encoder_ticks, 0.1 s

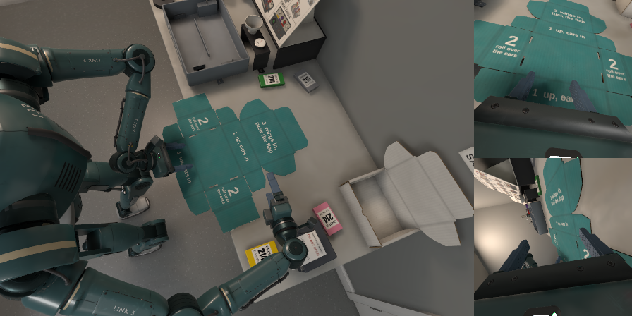R joints 59 42 -61 55 137 -70 -4, 592 -203 908, 16 92 -36, 0 -37 -93, 99. L joints 70 10 -116 120 11 -107 119, 378 11 831, 82 4 -58, 3 -100 -2, 70. Torso joints 370. Base. Camera 378 -329 1682, 18 30 -94, 93 -36 7
2717,2524,1354,2679,3611,1256,2005,99,2841,2160,726,3419,2169,833,3405,70,370,0,0,2048

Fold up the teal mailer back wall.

2702,2503,1361,2648,3624,1256,2012,104,2819,2149,707,3399,2144,832,3415,70,370,0,0,2048
